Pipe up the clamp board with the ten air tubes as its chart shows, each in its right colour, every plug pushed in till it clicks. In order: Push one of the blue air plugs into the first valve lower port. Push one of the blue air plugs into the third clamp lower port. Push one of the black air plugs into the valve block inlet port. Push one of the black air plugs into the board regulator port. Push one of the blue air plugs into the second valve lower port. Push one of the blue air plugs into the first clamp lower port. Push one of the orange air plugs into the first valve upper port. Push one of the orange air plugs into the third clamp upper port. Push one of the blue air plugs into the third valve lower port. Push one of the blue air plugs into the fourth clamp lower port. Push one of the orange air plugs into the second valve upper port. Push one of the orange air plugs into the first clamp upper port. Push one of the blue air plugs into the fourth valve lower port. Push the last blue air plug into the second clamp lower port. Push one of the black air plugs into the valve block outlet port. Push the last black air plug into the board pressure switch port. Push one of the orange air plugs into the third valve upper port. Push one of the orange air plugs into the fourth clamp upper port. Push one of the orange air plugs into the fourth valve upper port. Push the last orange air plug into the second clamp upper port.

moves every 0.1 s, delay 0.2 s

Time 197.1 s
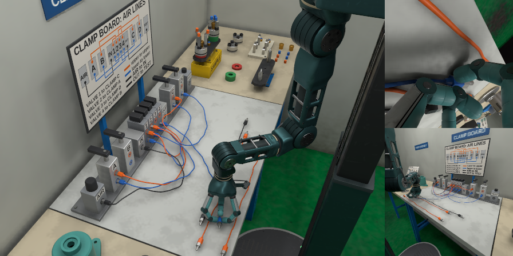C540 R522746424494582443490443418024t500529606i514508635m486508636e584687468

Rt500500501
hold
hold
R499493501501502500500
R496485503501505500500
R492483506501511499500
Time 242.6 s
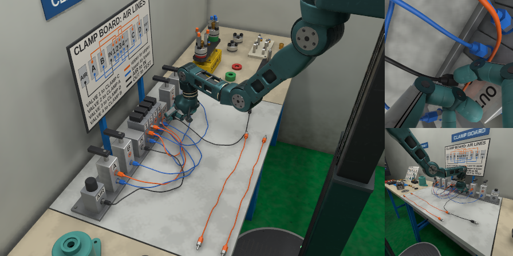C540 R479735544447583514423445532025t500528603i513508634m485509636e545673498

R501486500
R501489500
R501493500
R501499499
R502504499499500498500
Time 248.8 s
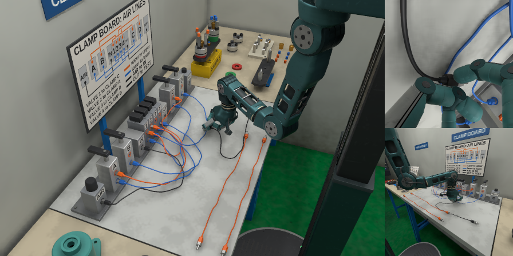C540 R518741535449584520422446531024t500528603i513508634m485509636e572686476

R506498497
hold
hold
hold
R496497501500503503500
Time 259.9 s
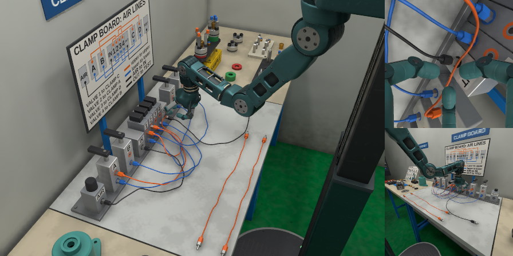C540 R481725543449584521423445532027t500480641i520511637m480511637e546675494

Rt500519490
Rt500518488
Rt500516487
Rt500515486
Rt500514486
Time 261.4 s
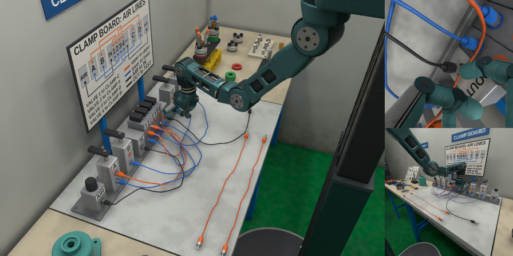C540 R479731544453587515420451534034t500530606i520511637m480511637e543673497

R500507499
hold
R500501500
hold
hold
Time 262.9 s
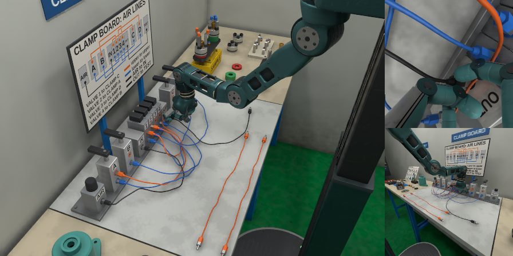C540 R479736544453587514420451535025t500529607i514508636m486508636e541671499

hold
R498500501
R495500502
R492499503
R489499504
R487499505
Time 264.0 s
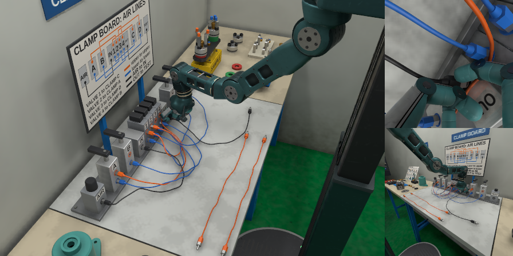C540 R476737545454588514420452535025t500528604i514508635m485508635e538667501

R498498501
R502498499t500500501
R505499498t500501502
R506500497
R506500497
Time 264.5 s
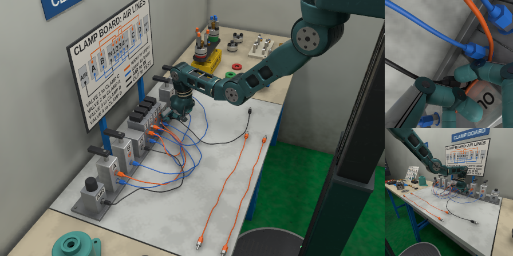C540 R476736545453587514420451535024t500528603i514508636m486508635e539669501

hold
hold
hold
hold
R498500501
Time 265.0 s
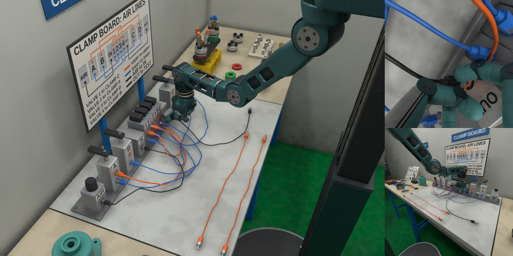C540 R478737544453587514420451535025t500529605i514508636m486508635e540670500

R497500502
R496499502
R496499501
R496499501
hold
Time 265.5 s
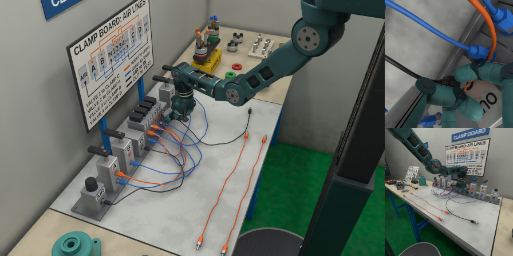C540 R477737545453587514420452535025t500530605i514508635m486508635e539669500

hold
hold
R496499501
R495499502
hold
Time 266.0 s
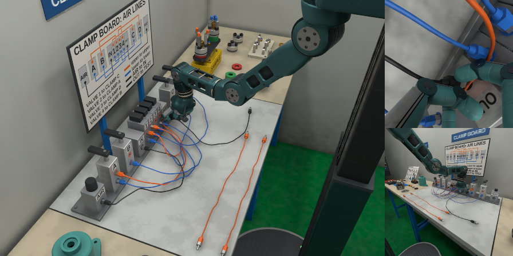C540 R477737545453587514420452535025t500529605i514508635m486508635e539669500

hold
hold
R499497500t500477522i498499501m503498501
R500494500t500454531i503502502m498501502
R504487499501500502500t500451528i506503501m495503501
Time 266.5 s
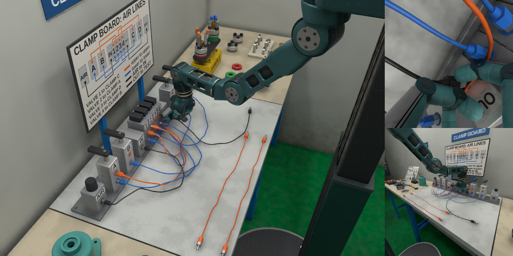C540 R476736545453587514420452535025t500529606i514508636m486508635e539668501

R510482497502500503500t500462514i506504500m493504500
R513481495503500503500t500473507m495503500
R512480496503500503500t500493501i501501500m498501500
R508488498t500503499
R503496499t500507499
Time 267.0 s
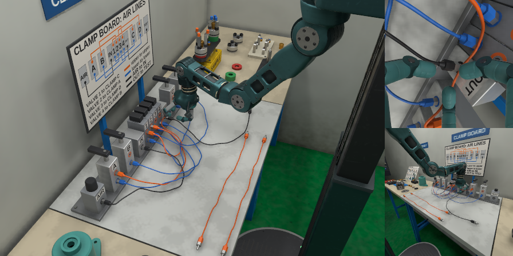C540 R480728544450585517422447533034t500471638i520512637m480512637e544673497

R500500500500500500500t500505499
hold
hold
hold
Rt500507507
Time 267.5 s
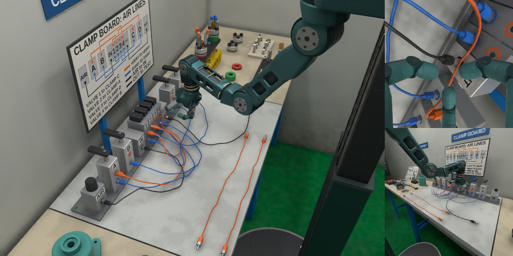C540 R481726544449584518422446533029t500477637i520511637m480512637e546675495

Rt500508506
Rt500515497
Rt500519490
Rt500519489
Rt500517488
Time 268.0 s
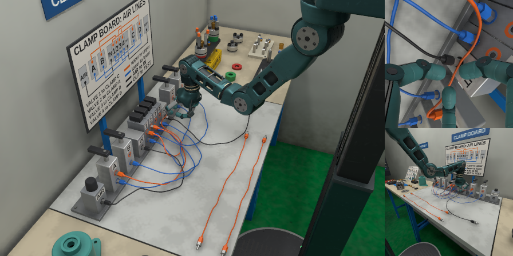C540 R481726543449584518422446533021t500490639i520511637m480512637e546675495

Rt500516486
Rt500515486
Rt500513487
Rt500512488
Rt500511489
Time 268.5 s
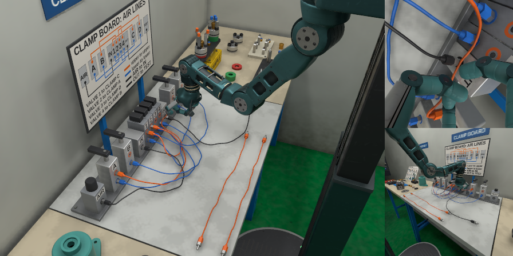C540 R481726543449584518422446533025t500517619i520511637m480512637e546675495

hold
R499502500
R499512499499500497500t500501499
R499522499497500494500
R498523499
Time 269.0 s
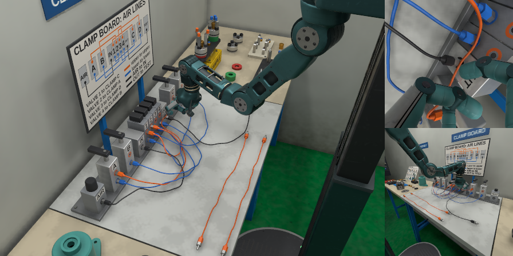C540 R481727543449584518422446533034t500529606i520511637m480512637e546675495

R499518499499500498500
R500511499
R500505500
hold
hold
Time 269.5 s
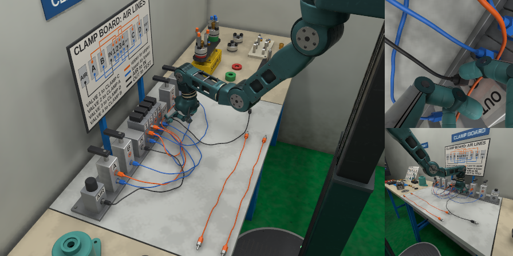C540 R481736543454588515419452534034t500529606i520511637m480512637e543673497

hold
Ri494496502m506496502
Ri492495499m508495499
Ri489493492m511494492
Ri489494491m511494491
Ri489494491m511494491
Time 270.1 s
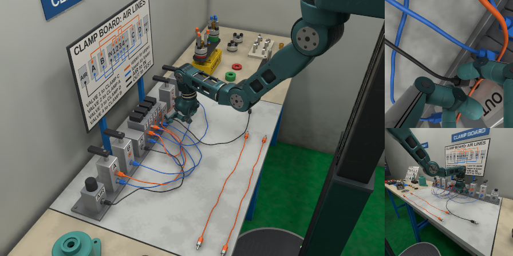C540 R481737543454587515419452534028t500530606i516509638m484509638e543673497

Ri490494491m510494491
Ri490494490m510494490
hold
hold
R498500501i491495492m509495492
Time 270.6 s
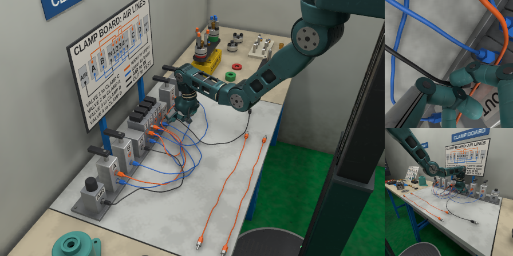C540 R481737543454587515419452534017t500529606i509505631m491505631e543673497

R495501502
R493500503
R490500503
R487500504t500499497
R485499506t500499498
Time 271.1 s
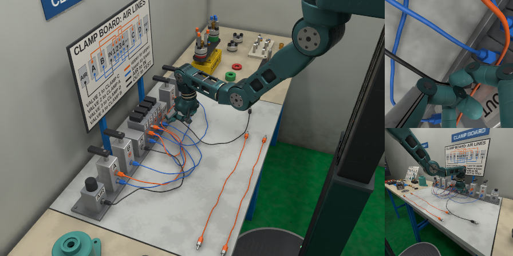C540 R481737543454588515419452534016t500529606i508505630m492505630e542672498

R485499506
R484498506
Rt500500501
hold
hold
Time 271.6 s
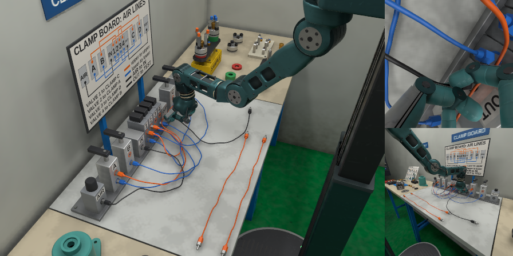C540 R479737544455588515419453535016t500529604i508505628m491505629e540670499

R493497503
R500497500
R501498499
Rt500500498
Rt500500499
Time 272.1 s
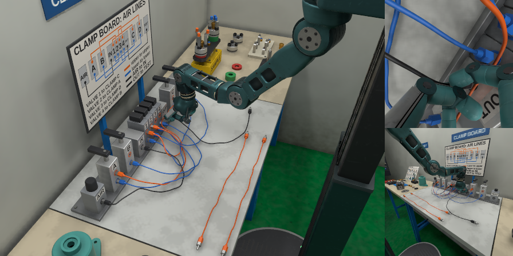C540 R479737544453587515420451534015t500529605i508505629m492505630e542671498

hold
Rt500500501
Ri491495491
R501498499t500477524i504503508m496502508
R502496499501500501500t500455532i511506509m490506509
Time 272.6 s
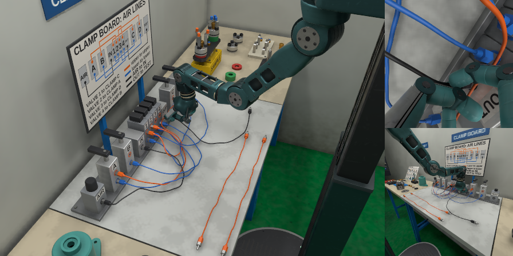C540 R479737544454587515419452534015t500529604i508505630m492505630e542671498

R506493498502501501500t500453528i515509509m485509508
R512490498503504502500t500466513i513507504m486508504
R519489500503509502500t500478505i504502499m496503499
R526490502504514503500i499499498m501499498
R532492505504518503500t500499500i497498498
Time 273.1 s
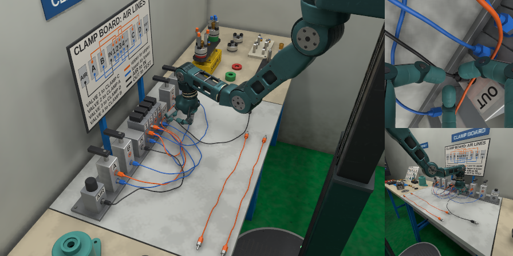C540 R482734543453586519421449535028t500482636i521512639m479512639e545674495

R536494507503519503500t500505499i498499499
R539496510503519503500m501499499
R542499512502519503500t500503499
R544500513502519502500
R546499514501519502500
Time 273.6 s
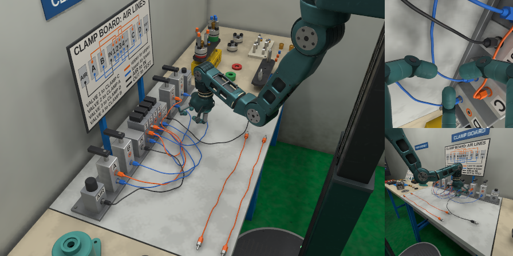C540 R499730547457582538438443553030t500476637i520511637m480512637e558682487

R546500514501519502500
R547500515501519502500
R547501515500520501500
R547501515500520501500
R545502515500519500500
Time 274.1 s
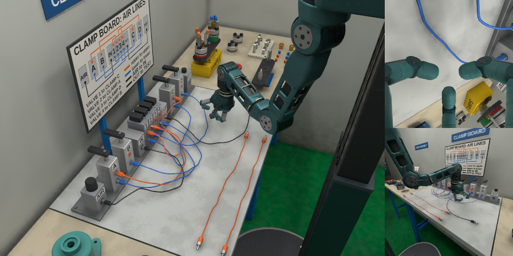C540 R524729554469579553462439570029t500477636i520511637m480511636e569685482

R544502514500519500500
R542502514499520500500
R539503513499520500500
R534503512499520499500
R530504511499519499500
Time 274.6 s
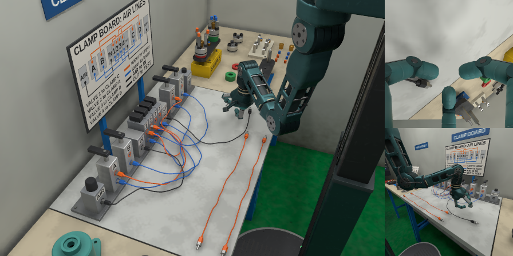C540 R548730562488580559490440579029t500477636i520511637m480511636e574686481

R523505509499517499500
R516506505498513498500
R508504503498508497500
R503502501
hold
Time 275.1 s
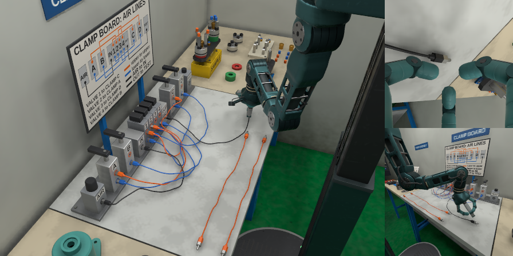C540 R563733567508581558515442580029t500477636i520511637m480511636e575685484

hold
hold
R500500500t500507507
hold
Rt500514498
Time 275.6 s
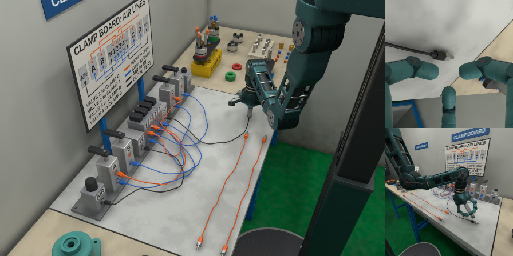C540 R564733567512582557516442580029t500477637i520511637m480511636e575685485

Rt500519490
Rt500519490
Rt500517488
Rt500516487
Rt500515486
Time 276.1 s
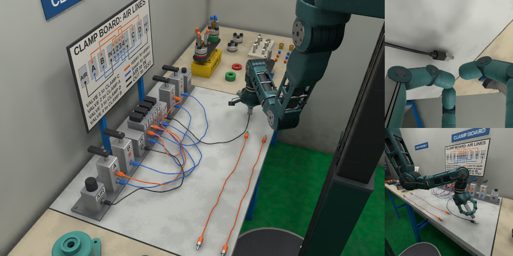C540 R564733568511582557516442580015t500501633i520511637m480511636e575685485

Rt500514487
Rt500512488
Rt500511488
hold
R500503500t500504495
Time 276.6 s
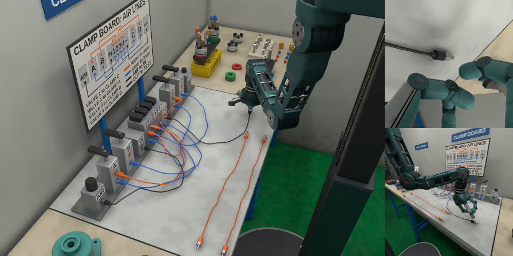C540 R564733568511582557516442580029t500523612i520511637m480511636e575685485

R500517500499501501500
R500530500499502501500t500501500
R500529501
R499521500
R499512500
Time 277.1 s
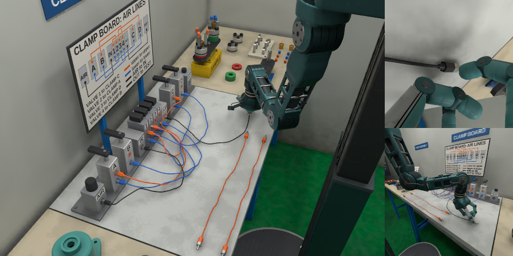C540 R564742568512582556518443580033t500529606i520511637m480511636e575685485

R500506499
R500502500
hold
hold
Ri494496502m506496502
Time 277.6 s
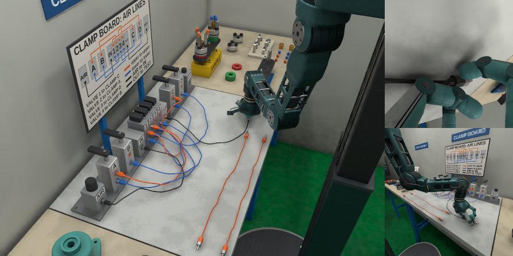C540 R564747568512582556518443580033t500530606i520511637m480511636e575685485

hold
Ri489494492m511494492
Ri493496501m511494491
Ri490494495
Rt500500499i489494491
Rt500500498i489494490m509495494
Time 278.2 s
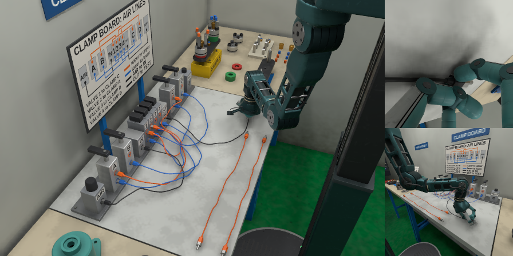C540 R564746568512582556518443580024t500529606i514508637m486508635e575685485

hold
Ri490494492
Rt500500501
Rt500500502
hold
R500499500
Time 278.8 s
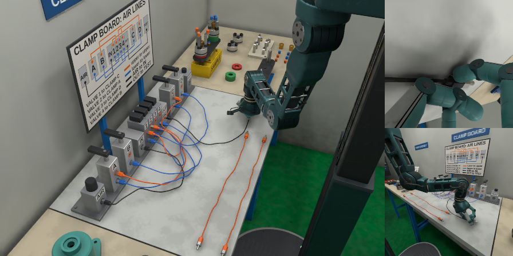C540 R564746568512582556518443580024t500530605i513507636m486508635e575685485

R499492501500498499500
R497484504501495498500
R491478508502490496500
R486476511503485494500
R481475515503482492500
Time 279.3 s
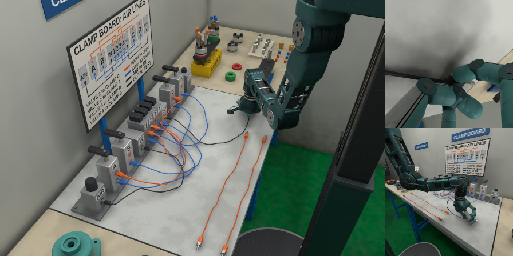C540 R563743568511582556514442581024t500530606i513507636m486508635e575685486

R478476517502482492500
R474475520502482492500
R472475521502483492500
R471474522502482491500
R470474522502482491500
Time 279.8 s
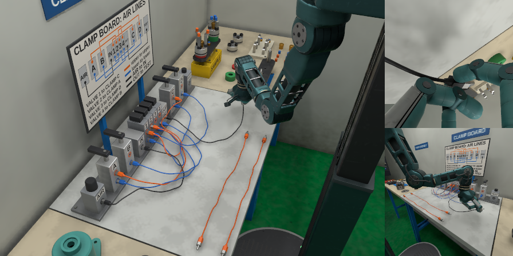C540 R553730576503578562482439577024t500530606i513507636m486508635e570682492

R469474523502483492500
R468473523502483492500
R468474523502482492500
R468474523502482492500
R468474523502482491500
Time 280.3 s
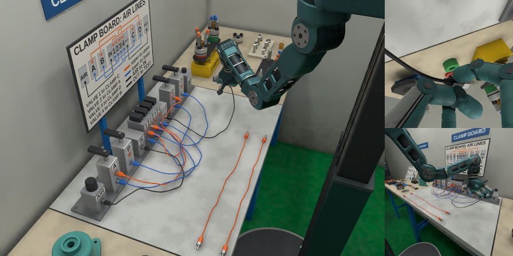C540 R537716589494576565449442564024t500530606i513507636m486508635e560675505

R469475522502483491500
R471477521501483492500
R473478520501482492500
R476480518501482492500
R479482515501483492500
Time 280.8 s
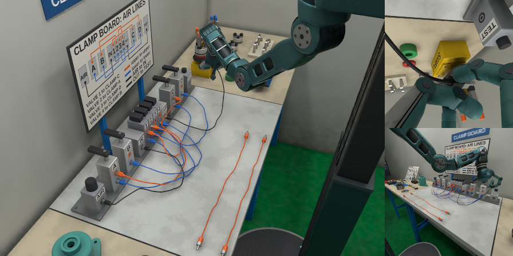C540 R520703601485576563423451541024t500530606i513507636m486508635e548664516

R485487511501486493500
R490491507501489494500
R495495503500493496500
R497496502500496498500
R499498500
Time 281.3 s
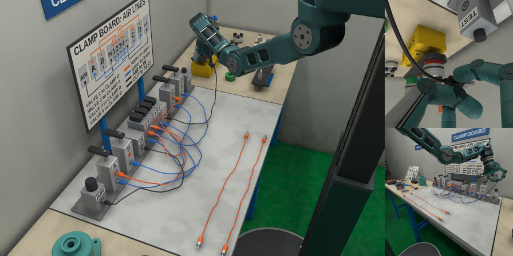C540 R510695608479578559409462517024t500530606i513507636m486508635e542654522

hold
hold
hold
R500502500
R500506500e500505501
R500512500e500511501
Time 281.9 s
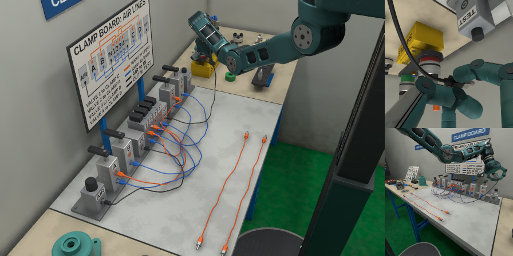C540 R509694608478578558408464514024t500530606i513507636m486508635e542653523

R500517500e500517501
R500522500e500520500
R500524500e500521500
R500523500e500520500
R500520500e500519500
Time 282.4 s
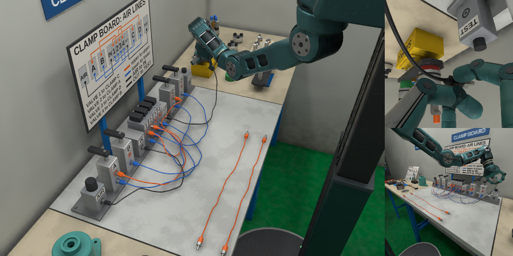C540 R509701608478578558408464514024t500530606i513507636m486508635e542660523

R500518500e500519500
R500519500e500520500
R500519500e500520501
R500520500e500520500
R500519500e500519500
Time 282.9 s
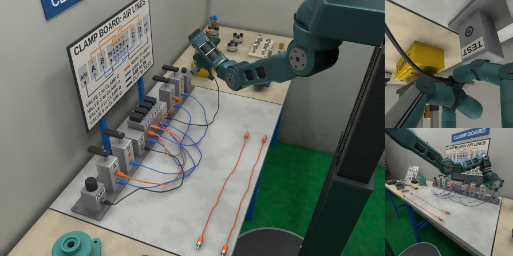C540 R509713608478578558408464514024t500530606i513507636m486508635e542670523

R500520499e500519500
R500518499e500519500
R500518500e500519501
R500518500e500519501
R500519500e500519501
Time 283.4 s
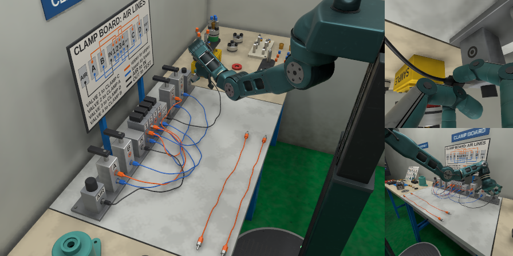C540 R509723608478578558408464514024t500530606i513507636m486508635e542681522

R500519500e500519501
R500519500e500519501
R500516500e500519501
R500511500e499517501
hold
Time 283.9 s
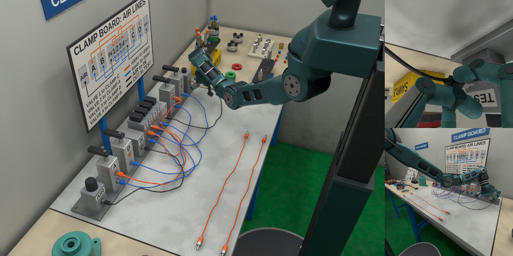C540 R509733608478578558408464514024t500530606i513507636m486508635e542691523

hold
hold
hold
hold
R497501500499503499500
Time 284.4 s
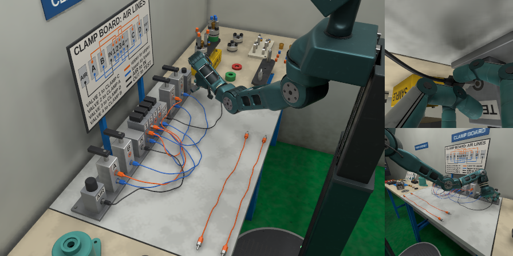C540 R509736608478578558408464514024t500530606i513507636m486508635e542695523

R495500500498506499500
R493499501
R494500501
R494500502
R493500503
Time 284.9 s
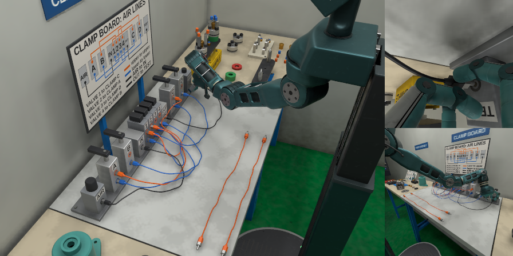C540 R507736608482580558408465519024t500530607i513507636m486508635e539691524

R492500503
R488499504
R485499504
R485498505
R487499503500500500500
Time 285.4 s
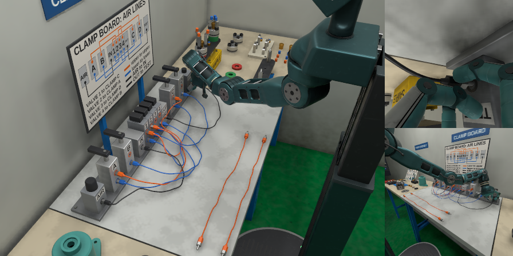C540 R505736610482580558408465520024t500530606i513507636m486508635e537687526

R488498502
R489498502
R491499502
R496499500t500499496
R500499498t500498499
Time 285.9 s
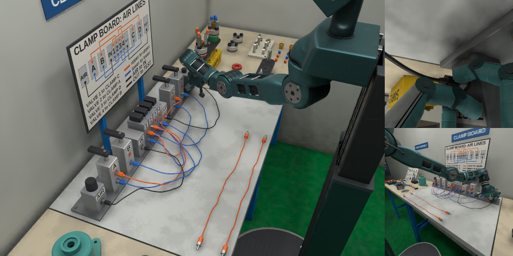C540 R502736611483580557408465521024t500529606i513507635m486508635e534681528

R503499497t500498499
R505500497t500499498
R504500497
hold
R504500498
